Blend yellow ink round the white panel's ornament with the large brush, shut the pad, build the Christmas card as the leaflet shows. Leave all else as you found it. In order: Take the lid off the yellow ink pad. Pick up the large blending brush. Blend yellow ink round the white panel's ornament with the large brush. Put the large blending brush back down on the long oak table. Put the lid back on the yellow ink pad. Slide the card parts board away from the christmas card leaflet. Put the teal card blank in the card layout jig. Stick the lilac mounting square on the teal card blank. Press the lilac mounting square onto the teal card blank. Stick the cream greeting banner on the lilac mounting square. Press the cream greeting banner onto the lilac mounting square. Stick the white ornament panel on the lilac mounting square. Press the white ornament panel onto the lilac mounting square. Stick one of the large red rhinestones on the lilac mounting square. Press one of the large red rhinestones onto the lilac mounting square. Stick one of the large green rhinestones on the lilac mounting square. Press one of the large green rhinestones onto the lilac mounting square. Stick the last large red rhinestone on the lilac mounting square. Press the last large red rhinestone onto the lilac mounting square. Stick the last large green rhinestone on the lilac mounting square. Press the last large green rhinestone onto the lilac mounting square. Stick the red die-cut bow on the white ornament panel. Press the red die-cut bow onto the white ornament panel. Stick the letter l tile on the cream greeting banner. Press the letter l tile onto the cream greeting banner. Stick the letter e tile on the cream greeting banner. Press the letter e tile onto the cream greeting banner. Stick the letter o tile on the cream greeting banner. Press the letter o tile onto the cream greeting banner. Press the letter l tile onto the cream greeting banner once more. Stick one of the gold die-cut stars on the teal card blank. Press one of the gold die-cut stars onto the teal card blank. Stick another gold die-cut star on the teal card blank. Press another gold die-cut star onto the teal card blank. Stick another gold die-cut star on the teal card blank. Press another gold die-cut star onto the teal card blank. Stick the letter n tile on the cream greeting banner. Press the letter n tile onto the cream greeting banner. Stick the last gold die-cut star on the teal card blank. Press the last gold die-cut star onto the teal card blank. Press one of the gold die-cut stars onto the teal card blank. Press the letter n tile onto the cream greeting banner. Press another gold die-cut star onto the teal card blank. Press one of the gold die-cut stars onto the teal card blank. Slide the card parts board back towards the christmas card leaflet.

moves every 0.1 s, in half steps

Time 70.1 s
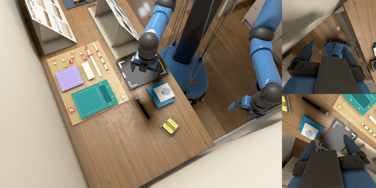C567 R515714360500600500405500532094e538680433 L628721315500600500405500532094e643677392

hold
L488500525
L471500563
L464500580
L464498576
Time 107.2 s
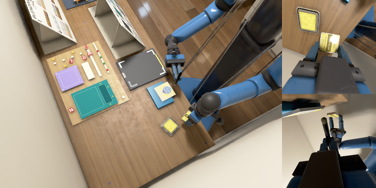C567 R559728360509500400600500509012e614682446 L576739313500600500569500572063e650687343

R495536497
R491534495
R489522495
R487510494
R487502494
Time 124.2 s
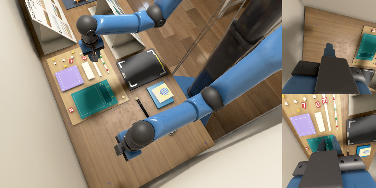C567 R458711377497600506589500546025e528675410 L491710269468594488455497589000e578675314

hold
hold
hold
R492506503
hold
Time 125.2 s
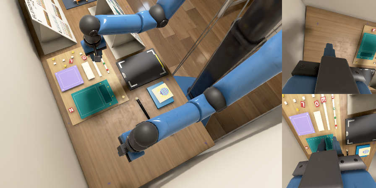C567 R459710377497600506589500546025e528675410 L493709268468594488455496589000e579675314

R497532501e500534500 L497532501e500534500
R500542500e500544500 L500542500e500544500
R500548500e502544501 L500550500e502544501
R502552501e504542502 L502552501e502542501
R502542501e502540501 L502542501e502540501
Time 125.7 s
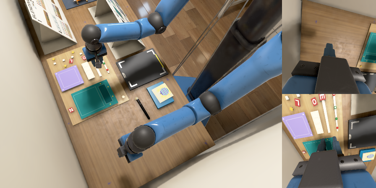C567 R459724377497600506589500546025e528686410 L492723268468594488455496589000e579686314

R500538500e500540500 L500538500e500540500
R500538500e500540500 L500538500e500540500
R500538500e500540500 L500536500e500540500
R500538500e500540500 L500536500e500540500
R500538500e500540500 L502540501e500540500
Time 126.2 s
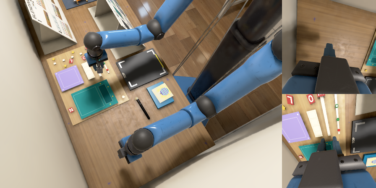C567 R459735377497600506589500546025e528697410 L492734268468594488455496589000e579697314

R500538500e500540500 L502538501e500540500
R500534500e498540499 L500534500e498540499
R500524500e498536499 L500524500e496536498
R500510500 L500510500
R502502501
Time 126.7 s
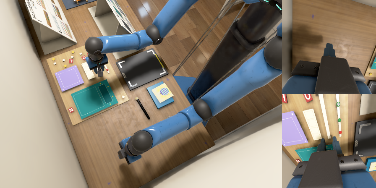C567 R459741377497600506589500546025e528706410 L492740268468594488455496589000e578707314

hold
hold
hold
R498534499
R498564499
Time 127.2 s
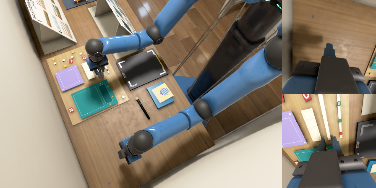C567 R459746377497600506589500546025e529706410 L492740268468594488455496589000e578706314

R500556500
R500530500
R502514501
R502508501
R500506500
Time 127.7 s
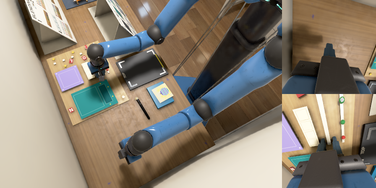C567 R459753377497600506589500546025e530707411 L492740268468594488455496589000e578706314

hold
hold
R500498500500498500481
hold
hold
hold
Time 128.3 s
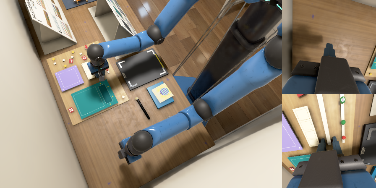C567 R459753377497600506588500547025e530707411 L492740268468594488455496589000e578706314

hold
hold
hold
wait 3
R504500497
R504500496
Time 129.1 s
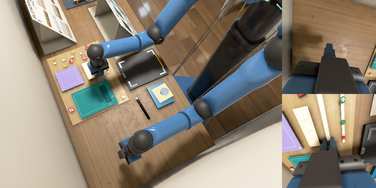C567 R459753377497600506589500546012e530707411 L492740268468594488455496589000e578706314

R504500493
R504500493
hold
R502500496
hold
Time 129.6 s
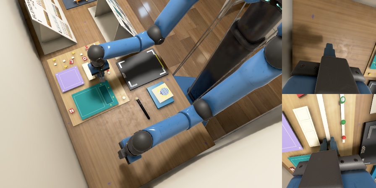C567 R459753376497600506589500546012e530707410 L492740268468594488455496589000e578706314

hold
R505500491
R512500481
R517500471
R522500462
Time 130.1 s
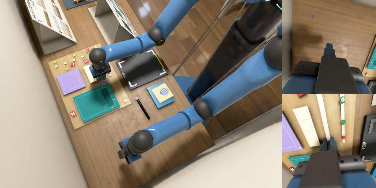C567 R462753371497600507589500546012e531707409 L492740268468594488455496589000e578706314

R524500456
R526500453
R527500451
R528500449
R528500449
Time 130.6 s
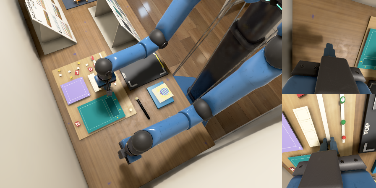C567 R469753358497600507589500546012e533706404 L492740268468594488455496589000e578706314

R527500451
R527500451
R528500449
R528500449
R527500451
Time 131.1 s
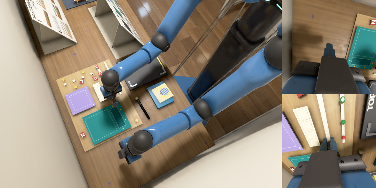C567 R477753344497600507589500546012e535704397 L492740268468594488455496589000e578706314

R527500451
R527500451
R528500449
R527500451
R525500455
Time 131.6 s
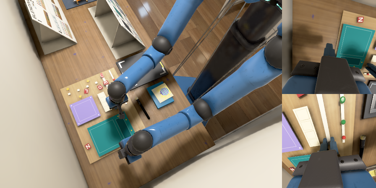C567 R485753331497600507589500546012e536701390 L492740268468594488455496589000e578706314

R523500460
R518500469
R514500478
R506500488
hold
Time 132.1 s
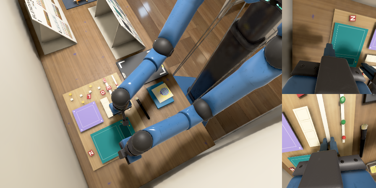C567 R488753325497600507589500546012e537698386 L492740268468594488455496589000e578706314

hold
R500500500500500500513
hold
hold
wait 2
R500498500
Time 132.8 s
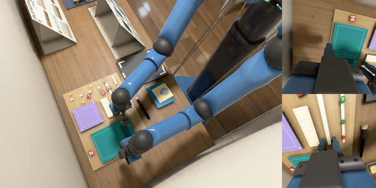C567 R488753324497600507589500546025e537698386 L492740268468594488455496589000e578706314

R500494500
R499470497500496500500 L502500501
R498446495499488502540 L501502503
R492450480504462506540
R485470463509436509540
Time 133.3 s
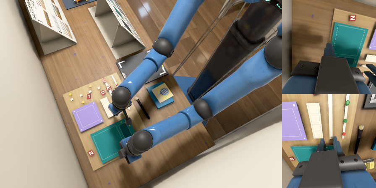C567 R487744321492599507577502564036e537697384 L492741269468594488455496589000e579706314

R481484454507424513540
R480492452506420514540
R481494450503418515537
R483492449501418516500
R483492449497418514500
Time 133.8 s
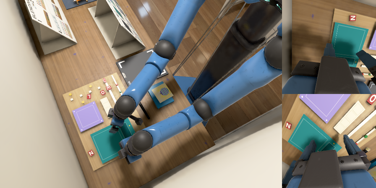C567 R482742307476597498510505599094e537692377 L492741269468594488455496589000e579706314

R483492449495420513500
R485494454494430512500
R489494461495440511500
R492496471495456509500
R496496482496472504500
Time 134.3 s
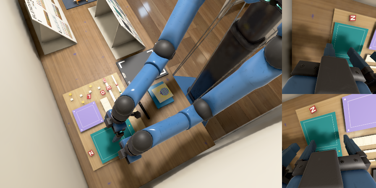C567 R479741297473594479455507589094e537691377 L492741269468594488455496589000e579706314

R499498493497486501500
R499498497
hold
hold
hold
R502526501 L501528498
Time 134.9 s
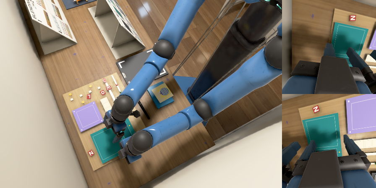C567 R478740296474594477452508587094e536691377 L492741269468594488455496589000e579706314

R501548498502498501500 L501554498
R500544500 L501548498
R500526500 L500528500
R502516501 L500516500
R502510501 L501510503498502499500
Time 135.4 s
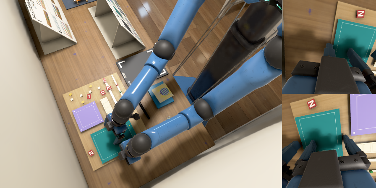C567 R479750296474594478451507587094e536691377 L492751268468594488455496589000e580707315

R501504498 L500504504
R503500495 L496500507500500500500
R504500493 L495498509
R504500493 L495498509
R504498493 L497500505
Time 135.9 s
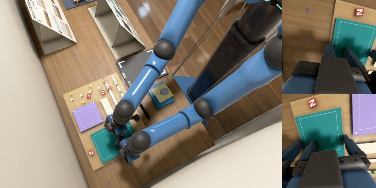C567 R479751295473594478451506587094e536690376 L492752270468594487455497589000e580708315

R506496492
hold
hold
hold
R504490493 L497492505
R505480494 L497480505
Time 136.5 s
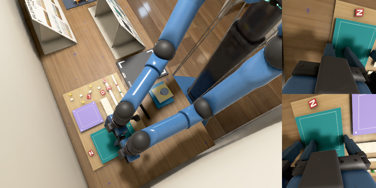C567 R479750294473594479451506587094e536690375 L492751270469594487455498589000e580708315

R508466497 L499468511
R511460505 L503462520
R521470529 L515472541
R534484553 L526484565
R541492566 L532492579
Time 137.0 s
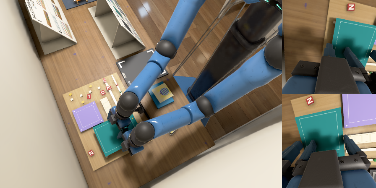C567 R484743304473594479451506587094e540697382 L496744279468594486455498589000e583710319

R542494568 L533496582
R540496567 L534498580
R538498566 L532498579
R538498566 L532500579
R540498567 L534500580
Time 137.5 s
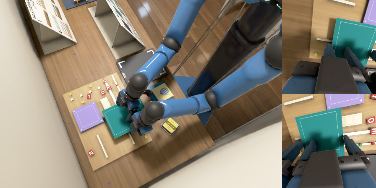C567 R492742322473594478451506587094e549710399 L505743297468594486455498589000e594716329

R540498567 L534498580
R540498567 L532498579
R540498567 L532498579
R540498567 L534498580
R540498567498500499500 L534498580
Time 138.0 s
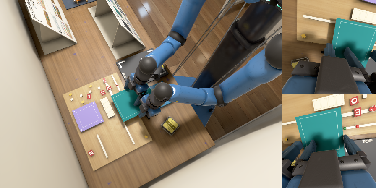C567 R502742344473594478451506587094e559718416 L515743319469594486455498589000e606719335

R540498567 L532498579504502502500
R540498567 L532498579
R540498567 L532498579
R538498566 L532498579
R538498566 L532498579
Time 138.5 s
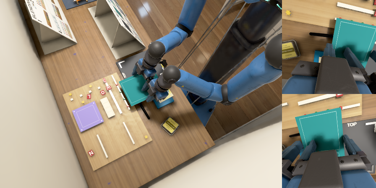C567 R512742364472594479452506587094e571720433 L524743339468594486455498589000e615720338

R540496567 L534498580
R540496567 L532498579
R538498562 L531498576
R534498557 L529496571
R528498546 L522498558
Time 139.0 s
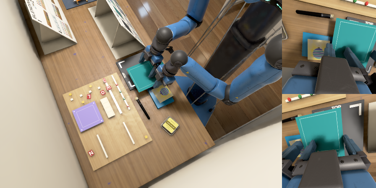C567 R521741382472594479452505587094e585718449 L533743358468594486455498590000e619720338

R522500531496500498500 L515498546
R513500513 L506498528
R506498501
hold
hold
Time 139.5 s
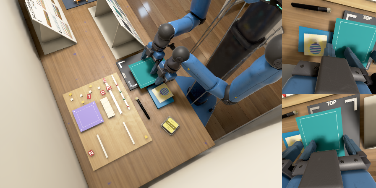C567 R522741386472594479452506588094e590716453 L535743361468594486455498590000e619720338

hold
hold
R484510510 L475508523504502502500
R462522526 L453516539
R452524532496500498500 L444518544504502502500
R455522531 L447520543
